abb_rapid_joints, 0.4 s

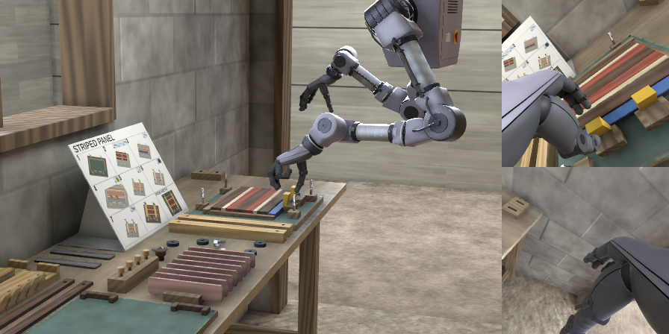R joints 6 20 122 17 -90 10, 480 -340 237, 0 0 -100, 100 0 0, 96, tips 15 -12 123, 26 105 124, 5 106 125, -16 106 122, -40 102 103. L joints -40 12 127 -8 -46 25, 285 329 93, 10 2 -99, -98 -19 -10, 42, tips 15 -18 124, 23 -76 125, 5 -75 125, -11 -40 66, -27 -38 59. Torso joints 582. Base. Camera -630 2303 597, 46 -87 -20, -88 -47 1
T_ROB_R: MoveAbsJ [6.0,19.9,122.2,17.0,-89.6,10.5], vmax, fine, tool0;
T_ROB_R: g_MoveTo 96.0;
T_ROB_R: Set_thumb [15.0,-12.1,123.1];
T_ROB_R: Set_index [25.9,105.5,124.4];
T_ROB_R: Set_middle [5.0,106.3,125.3];
T_ROB_R: Set_ring [-16.1,106.2,121.7];
T_ROB_R: Set_little [-39.7,102.0,103.2];
T_ROB_L: MoveAbsJ [-40.0,12.0,127.0,-7.8,-46.3,25.4], vmax, fine, tool0;
T_ROB_L: g_MoveTo 42.0;
T_ROB_L: Set_thumb [14.6,-18.5,123.9];
T_ROB_L: Set_index [23.1,-75.6,124.9];
T_ROB_L: Set_middle [5.0,-75.4,125.0];
T_ROB_L: Set_ring [-11.3,-40.5,65.8];
T_ROB_L: Set_little [-27.1,-37.9,59.3];
Set_torso [582.3];
Set_base [0.0,0.0,0.0];

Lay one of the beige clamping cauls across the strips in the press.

T_ROB_R: Set_thumb [15.0,-12.0,123.1];
T_ROB_R: Set_index [25.9,105.4,124.4];
T_ROB_R: Set_ring [-16.1,106.2,121.8];
T_ROB_L: MoveAbsJ [-33.4,21.9,123.1,-16.6,-63.8,60.6], vmax, fine, tool0;
T_ROB_L: g_MoveTo 41.9;
T_ROB_L: Set_thumb [14.7,-18.4,123.9];
T_ROB_L: Set_index [23.0,-75.2,125.0];
T_ROB_L: Set_middle [5.0,-75.2,125.0];
T_ROB_L: Set_ring [-11.4,-40.5,66.0];
T_ROB_L: Set_little [-27.1,-37.9,59.4];
